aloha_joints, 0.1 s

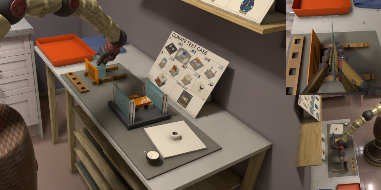R joints -31 52 35 43 -122 -44 -104, 667 572 91, -4 66 -75, 100 7 0, 3. Torso joints 299. Camera 86 -856 836, 44 73 -52, 88 -47 7
[-0.538, 0.912, 0.605, 0.748, -2.134, -0.775, -1.819, 0.02, 0.299]

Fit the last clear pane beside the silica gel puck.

[-0.539, 0.907, 0.607, 0.752, -2.133, -0.776, -1.817, 0.00, 0.299]
